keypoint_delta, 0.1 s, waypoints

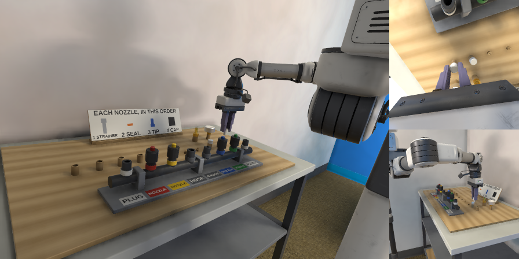R 152 217 832, 0 100 1, -79 0 -61, 19. Base. Camera 312, 4 28 96, 99 -14 0

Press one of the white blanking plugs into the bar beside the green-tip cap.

R546448419481500491519500506 B500500500
